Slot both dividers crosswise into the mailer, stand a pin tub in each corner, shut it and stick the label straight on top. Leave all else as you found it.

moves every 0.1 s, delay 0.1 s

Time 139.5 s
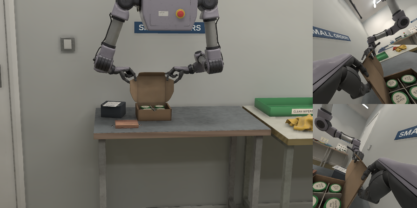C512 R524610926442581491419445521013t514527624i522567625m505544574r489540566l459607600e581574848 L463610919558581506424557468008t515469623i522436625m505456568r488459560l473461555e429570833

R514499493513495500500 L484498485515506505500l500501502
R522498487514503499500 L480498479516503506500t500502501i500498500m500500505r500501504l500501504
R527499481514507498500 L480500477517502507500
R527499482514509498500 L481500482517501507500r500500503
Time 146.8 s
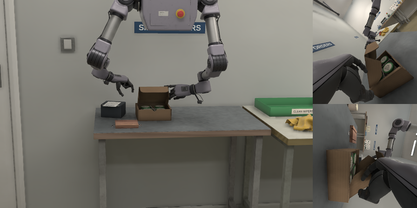C512 R526634903449550570414477454012t515528624i522564625m505544574r489540566l458613595e581567817 L457622896533590529412541476032t515486625i523421626m505456575r489460566l473462560e425562803

L519471505478490492500
L520472503478490492500
Rl500502498 L522474500478490492500
Rl500502498 L522478499478490492500
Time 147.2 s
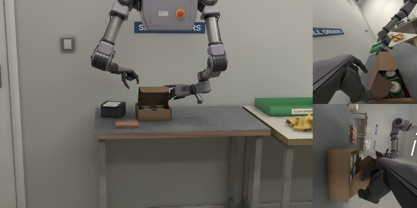C512 R526634903449550570414477454012t515528624i522564625m505544574r489540566l458613595e581567817 L466610896542591504422538450032t515486625i523421626m505456575r489460566l473462560e430564805

L520483498478491493500
L516489498481493494500
L513494498484494495500
L510497498487495497500
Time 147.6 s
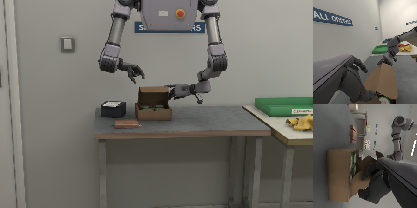C512 R526634903449550570414477454012t515528624i522564625m505544574r489540566l458613595e581567817 L475603895551584483433527431032t515486625i523421626m505456575r489460566l473462560e439568807

L509498498488496497500
L511501498486495496500
L514504497482493496500
L516507497479492496500
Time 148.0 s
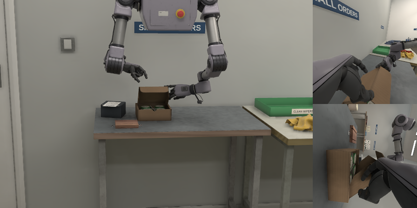C512 R526634903449550570414477454012t515528624i522564625m505544574r489540566l458613595e581567817 L480603893557576470441514421032t515486625i523421626m505456575r489460566l473462560e446570809

L516509497478493496500
L515510497481494496500
L513509498484495497500
L509507498489497499500
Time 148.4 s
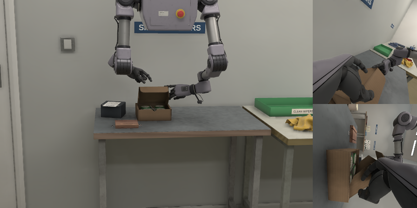C512 R526634903449550570414477454012t515528624i522564625m505544574r489540566l458613595e581567817 L487606891566561455449492414032t515486625i523421626m505456575r489460566l473462560e457572813

L505504499494498499500
Rl500502498 L502502499497499500500
hold
hold
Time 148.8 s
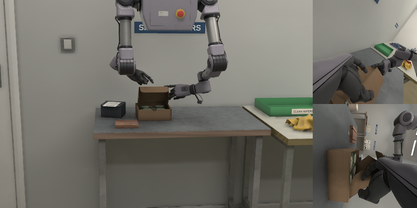C512 R526634903449550570414477454012t515528624i522564625m505544574r489540566l458613595e581567817 L489608891568556452451485414032t515486625i523421626m505456575r489460566l473462560e461573815

hold
L500505499
L500511498501500500500
L500517497504500500500
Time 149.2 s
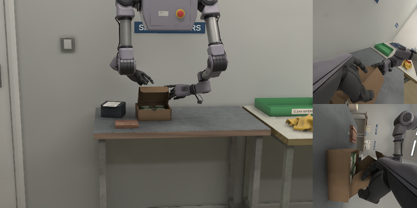C512 R526634903449550570414477454012t515528624i522564625m505544574r489540566l458613595e581567817 L489609891567556452451485414032t515486625i523421626m505456575r489460566l473462560e461573815

L500520495506500501500
L501518491509500501500
L501515488513500502500
Rl499504496 L501514487514500502500
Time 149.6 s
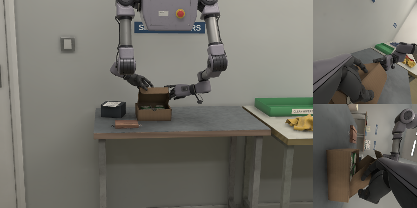C512 R526634903449550570414477454012t515528624i522564625m505544574r489540566l458612596e581567817 L490617888567562459451494413032t515486625i523421626m505456575r489460566l473462560e461572811

L501513488514500502500
L501510491510500502500
L501506494506500501500
hold
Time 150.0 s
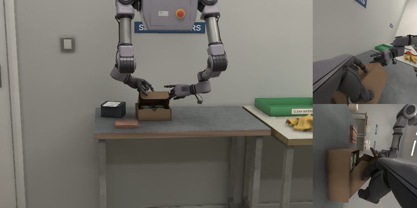C512 R526634903449549570414477454012t515528624i522565625m505544574r489540566l458614595e581567817 L490622884565570470451508413032t515486625i523420626m505456575r489460566l473462560e462569803

L500501499i500502499
L500501500
hold
R500500501l503485509
R502498506l512445507
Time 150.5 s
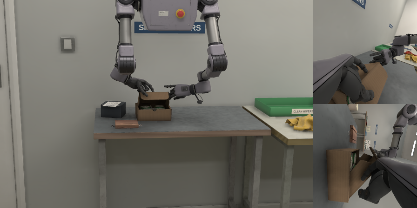C512 R526634903449549570414477454012t515528624i522565625m505544574r489540566l458614595e581567817 L490622884565570471451510413032t515486625i523421625m505456575r489460566l473462560e462568802

R505496513499500500500l515426479 Li500503500
R507495524495499501500l512441456
R506496532490498501500
R501500533486498501500l500498479
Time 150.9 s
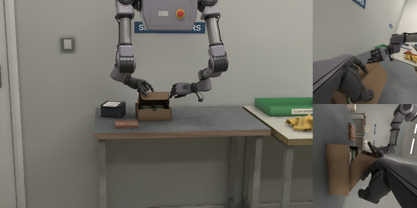C512 R528632911448553567415474454012t515528624i522566625m505544574r489540566l473537572e583569821 L490622884565570471451510413032t515486625i523421625m505456575r489460566l473462560e462569802

R496504526483497502500
R493506522481496502500l500501497 Li500502501
R491507520482497501500
R490508518482497501500
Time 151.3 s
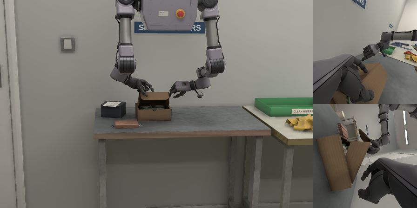C512 R526634922443566549418461459012t515528624i522566625m505544574r489540566l473538560e581573838 L490622884565571472451510413032t515486625i523422626m505456575r489460566l473462560e462569802

R490509517482497502500 Li500502500
R490509517482497502500
R488510517482496502500
R483512516482496501500
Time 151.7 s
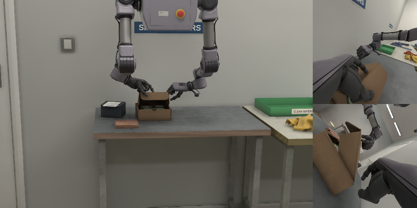C512 R522639928439575526421448468012t515528624i522566625m505544574r489540566l473538560e576575855 L490622884565571472451510413031t515486625i523422626m505456575r489460566l473462560e462569802

R477514514483497501500 Li500501499
R471516507488498501500 Li500501499
R467516501494499500500 L500500500501500500500
R469514495 L500501499502500500500
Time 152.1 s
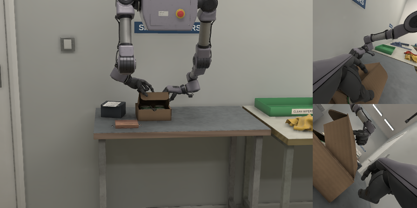C512 R510645933437577507424440476012t515528624i522566625m505544574r489540566l473538560e567571876 L490623884565571472451510413031t515486625i523422625m505456575r489460566l473462560e462568802

R475511492 L500502499505500500500
R487507490 L500503499509500501500
R495503490500500500500 L500505498513500502500i500500501
R500501494 L500507498516500502500i500499500
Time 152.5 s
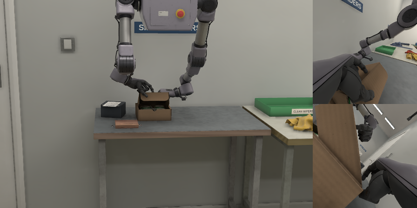C512 R501649929437578507423440476012t515528624i522566625m505544574r489540566l473538560e560570879 L490623884564574479451519415031t516486625i523423625m505456575r489460566l473462560e461568801

L500509498517500502500
L500510499516500502500
L500512499515500501500
R500500500 L500513498513500501500t498501499
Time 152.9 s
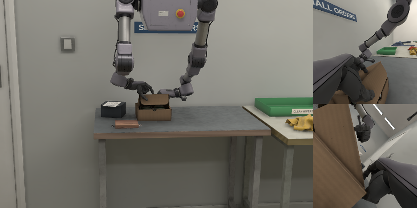C512 R502649928437578507423440477012t515528624i522566625m505544574r489540566l473538560e560570877 L490628884562579498450537422032t516486625i523422625m505456575r489460566l473462560e460566796

L500513498511500501500
L501514499507500501500
L500514500502500500500t497501500
L500510501496500499500
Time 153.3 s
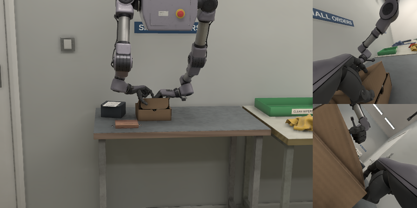C512 R502649928437578507423440477012t515528624i522566625m505544574r489540566l473538560e560570877 L490634883561579508450546427032t516486624i523422625m505456575r489460566l473462560e458566796

L500507501491500499500
L500506502487500499500
L499506502486500499500t498499500
L498507501488499500500t498498500i500500501
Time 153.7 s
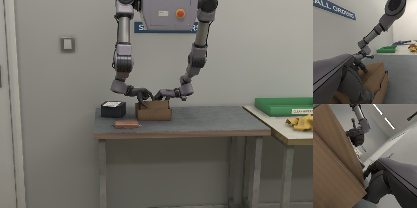C512 R502649928437578507423440477012t515528624i522566625m505544574r489540566l473538560e560570877 L490637883562578497451536421034t515488624i523421625m505456575r489460566l473462560e459567799

L498508499492499502500t500494500i499505500m500500499l500500499
L497510496497499504500t501491499i499509499m500500497r500500498l500500498
L497512495500499505500t502490499i499510499r500500497l500500497
L498513494502498506500t501490499i499511499m500500497
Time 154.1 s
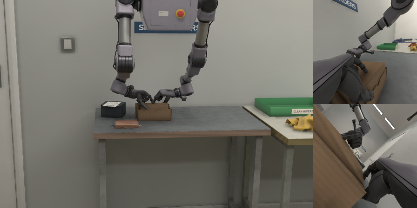C512 R502649928437578507423440477012t515528624i522566625m505544574r489540566l473538560e560570877 L489641882560579491451528417030t515484624i523422625m505456573r489460565l473462558e460568801

L500513494503498506500t500490499i499511499m500500497r500500497l500500498
L501513495502499505500t499493499m500500497r500500497l500500498
L502513497m500500497l500500498
L501508499501500502500t498497500m500500497r500500497l500500498
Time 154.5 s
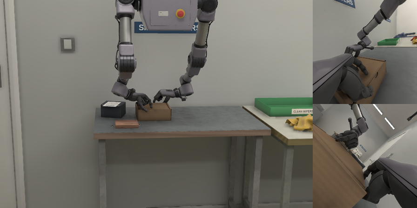C512 R502649928437578507423440477013t515528624i522566625m505544574r489540566l473538560e560570877 L489646880555583495451527417018t517476623i522431625m505456569r489460561l473462555e462567799

Lt498499500i500502500m500500497r500499498l500499498
Lt498500501i500502500m500500499
Lt498501501i500501501m500500501r500499501l500499500
R501500501 L500504500t498497500i500504500m500500503r500500502l500500502
R501499506 L500499500t500483496i499517496m500500502
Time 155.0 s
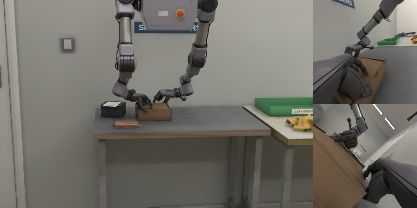C512 R501649928437578507423440477013t515528624i522566625m505544574r489540566l473538560e560570877 L489646880554584496451528417019t517477624i523430625m505456567r488459560l473461554e462567799

R504497510 L501493500t500481495i498519495l500500501
R516492511 L501481501t500479494i498521493m500500499r500500499l500500499
R530487509 L501472503t501481494i499512496
R539484507499501500500 L501476502t498511503i501485505m500500506r500501505l500501504
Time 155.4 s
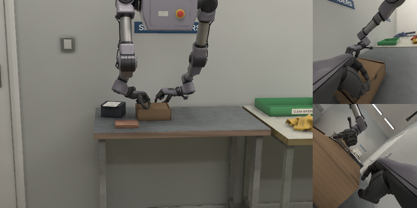C512 R507647932437578507423440477013t515528624i522566625m505544574r489540566l473538560e562570879 L489641880553585495451527417000t516460620i521449620m505456568r488459560l473462555e464566797

R539484505498502501500 L500485500m500500506
R530488500496504502500 L500492500t499514504
R513494498497504502500 Ll500500502
hold
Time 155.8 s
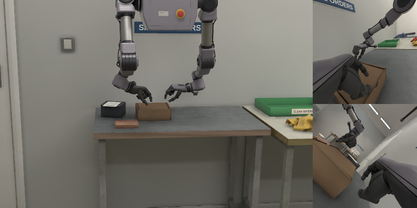C512 R521641933437577506423438482013t515528624i522566625m505544574r489540566l473538560e573572874 L489635880553584495451527417013t515473624i522434625m505456574r489460566l473462559e465564794

R499500500500500501500
L500500500
hold
hold
R506497494494506503500
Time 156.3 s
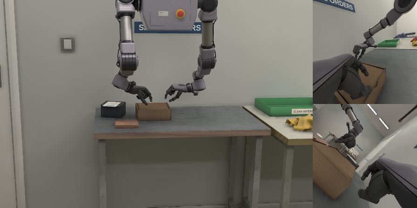C512 R521641933436576506424437483013t515528624i522566625m505544574r489540566l473538560e574572873 L489635880553584495451526417014t515474625i522433625m505456574r489460566l473462560e465564794

R511495488488512506500 L499500499
R513495482485515508500
R510494482484516509500
R510494482483516509500
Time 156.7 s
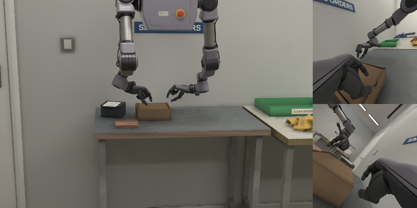C512 R524639928431572505428431504013t515528624i522566625m505544574r489540566l473538560e579573864 L489635879553584495451526417014t515474625i522433625m505456574r489460566l473462560e465564794

R511494480482516509500
R511493479482515509500
R511492479481515508500
R511491480482515507500
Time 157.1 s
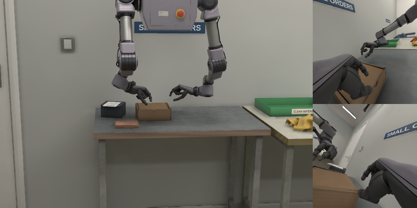C512 R529635920423564504442428539013t515528624i522566625m505544574r489540566l473538560e587573849 L489635879553584495451526417014t515474625i522433625m505456574r489460566l473462560e464564794

R511490481484515506500
R510490483487512504500
R508490487490509503500
R506492492493507502500
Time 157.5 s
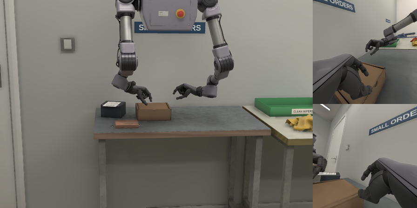C512 R533631911419558505459437566013t515528624i522566625m505544574r489540566l473538560e593569833 L489635879553584495451526417014t515474625i522433625m505456574r489460566l473462560e464564794

R504494494496505500500
R502497497
hold
hold
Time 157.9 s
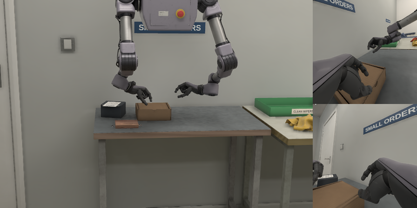C512 R536628909419558507465442574013t515528624i522566625m505544574r489540566l473538560e596567826 L489635879553584495451526417014t515474625i522433625m505456574r489460566l473462560e465564794

hold
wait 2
L501500500
hold
hold
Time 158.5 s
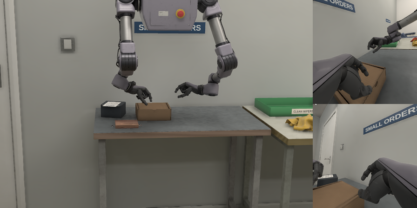C512 R535628909419558507465442574013t515528624i522566625m505544574r489540566l473538560e596567827 L489635879553584495451526417014t515474625i522433625m505456574r489460566l473462560e465564794

hold
Lt500501500i500498501m500500501
Lt500509502i501489503m500500512
Lt500522502i502477502m500489533
Lt500532499i503467498m500459547
Lt500530497m500445539
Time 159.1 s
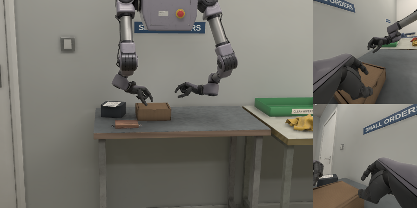C512 R535628909419558507465442574013t515528624i522566625m505544574r489540566l473538560e596567827 L489635879553584495451526417028t515482626i523422628m505456587r489460566l473462560e465564794

Li502483497m500449519
Lm500471503
Lm500488499
hold
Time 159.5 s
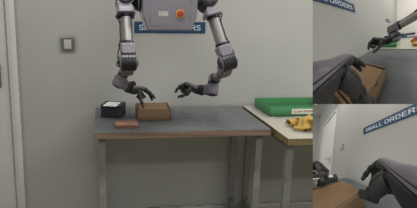C512 R535628909419558507465442574013t515528624i522566625m505544574r489540566l473538560e596567827 L489635879553584495451526417096t515511623i526395624m505398626r489460566l473462560e465564794

Lm500498500 B500500502
B499500510
B498500523
B498501537
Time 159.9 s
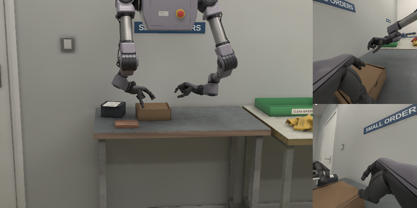C512 R535628909419558506464442573013t515528624i522566625m505544574r489540566l473538560e596567827 L488635879553584496452526417096t515512623i526394624m505394625r489460566l473462560e465564793

B497501550
B496501560
B495501566
B495501572
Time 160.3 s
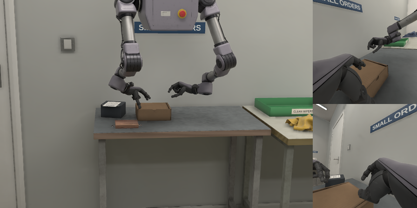C512 R523628910419558495454442568013t515528624i522566625m505544574r489540566l473538560e596567838 L482635874553584503464526411096t515512623i526394624m505393625r489460566l473462560e471564785

B495501572
B496501569
B496501564
B496501554
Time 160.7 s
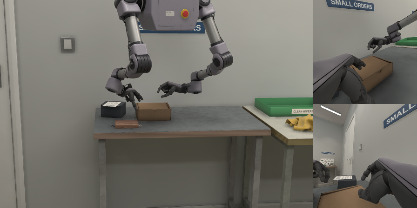C512 R506628907422558477441442556013t515528624i522566625m505544574r489540566l473538560e593567853 L474635863551584515485526405096t515512623i526394624m505393625r489460566l473462560e483564774

B497501544
B498500532
L500500501 B499500518
hold
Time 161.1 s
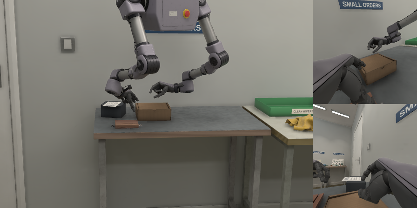C512 R496628904426558466433442547013t515528624i522566625m505544574r489540566l473538560e589567862 L470635856549584522498526404096t515512623i526394624m505393625r489460566l473462560e491564769

hold
hold
hold
hold
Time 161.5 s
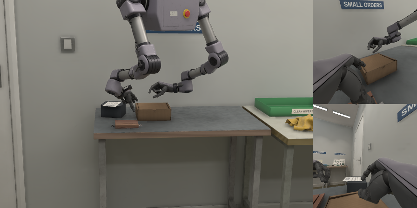C512 R495628904426558466433442546013t515528624i522566625m505544574r489540566l473538560e589567863 L470635855549584523499526404096t515512623i526394624m505393625r489460566l473462560e492564769

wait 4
L496503500502502501500t500493501i499505501m500502500
L491506501504503501500t500490501i499509501m500506500
L483509503508504502500t500487501i499511501m500509500
L476510506512505504500t500488500i499511500m500511500
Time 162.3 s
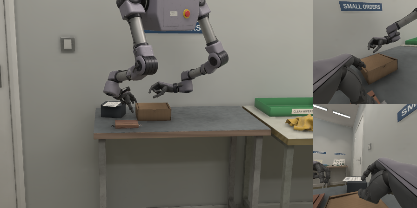C512 R495628904426558466433442546013t515528624i522566625m505544574r489540566l473538560e589567863 L467636856548584525496531405090t515504624i525401625m505397625r489460566l473462560e489565769

L466510510517504506500t500489500i499510500m500511500
L459509513521502507500t500489500i499511500m500511500
L454507516523498508500t500489500i499511500m500511500
L452505519523493508500t500488500i499511500m500511500
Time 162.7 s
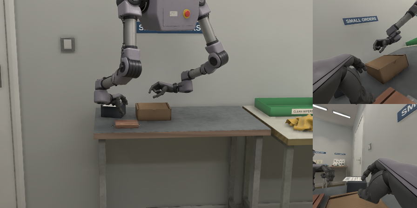C512 R495628904426558466433442546013t515528624i522566625m505544574r489540566l473538560e589567863 L451641861542579545487555417063t515491624i524415626m505411625r489460566l473462560e469569770

R500500501 L457504520522490509500t500488500i499511500m500511500
L463503521520489509500t500490500i499511500m500511500
L474503517515490507500t500492500i500505500m500512500
L484503514510492506500t500498500i500505500m500507500
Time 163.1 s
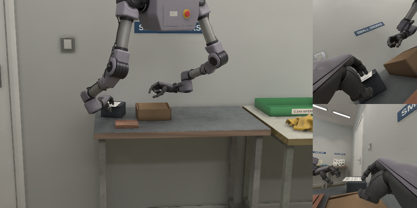C512 R495628904426558466433442546013t515528624i522566625m505544574r489540566l473538560e589567863 L432642871524564573489576436036t515478624i523428626m505424625r489460566l473462560e453571779

L492503510507494504500t500498500i500503500m500505500
L496502508505496502500t500497499i500504499m500502499
L498501504503498501500t502483496i499510498m500509497r500500498l500500498
Lt500499500i500501500m500502500r500500501l500500499
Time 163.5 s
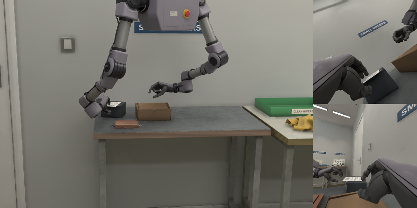C512 R495628904426558466433442546013t515528624i522566625m505544574r489540566l473538560e589567863 L428642876515558580490582443027t515474624i522433625m505431625r489460566l473462560e449572786

Lt501493498i500504499m500504499r500500499
Lt499508502i500495501m500497502r500500501l500500501
Lm500498501
hold
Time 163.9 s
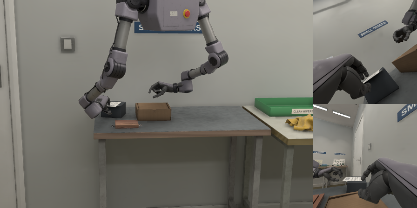C512 R495628904426558466433442546013t515528624i522566625m505544574r489540566l473538560e589567863 L428642876514557581490582444020t515469623i522435625m505434625r489460565l473462559e449572787

hold
R501500500
hold
hold
hold
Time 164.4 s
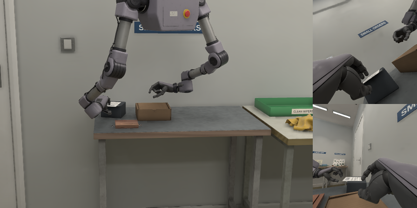C512 R495628904426558466433442546013t515528624i522566625m505544574r489540566l473538560e589567863 L428642876514557581490582444026t515474624i522432625m505433625r489460566l473462559e449572787

L501500506t500499500i500501500m500501500
L502500513
L503500518
L503501519
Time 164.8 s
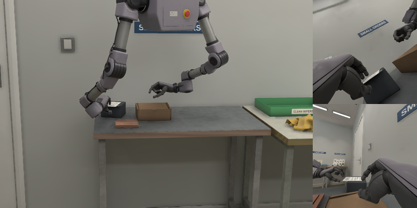C512 R495628904426558466433442546013t515528624i522566625m505544574r489540566l473538560e589567863 L429642880514557581490582444024t515473624i522433625m505434625r489460566l473462559e449573790

L503501518
L502500515
L501500507
hold
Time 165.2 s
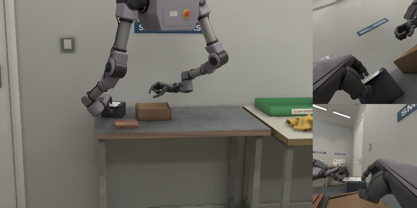C512 R495628904426558466433442546013t515528624i522566625m505544574r489540566l473538560e589567863 L430643886515557581490582444024t515473624i522433625m505434625r489460566l473462559e449573795

hold
Lt500499500i500501500m500502500
Lt500496500i500505500m500505500
Lm500505500
Lt500496500i500505500m500505500
